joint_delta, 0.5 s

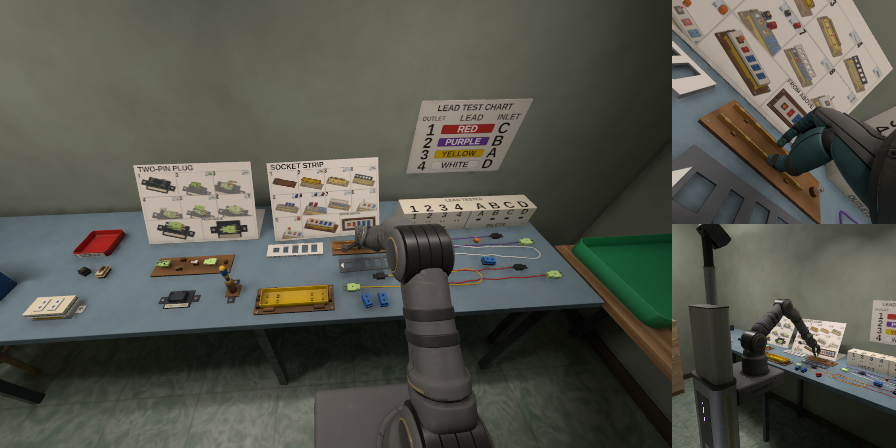R joints -1 46 1 92 20 -5 -19, 641 27 49, 17 0 -98, 98 -1 17, 7, tips 13 26 104, 13 53 105, 5 37 62. Torso joints 526. Base. Camera 23 153 724, 73 -5 -68, -7 -100 0

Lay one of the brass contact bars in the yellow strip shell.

R507534509479494486500501t500500500i500500500m500500499 B500500500
